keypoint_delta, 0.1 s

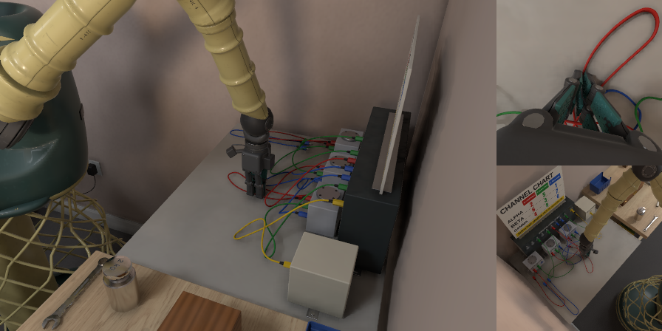R 23 691 914, 0 100 0, 45 0 89, 3. Base. Camera 709, 0 55 83, 100 0 0

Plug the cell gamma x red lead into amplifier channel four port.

R500500500502500504498500496 B500500500
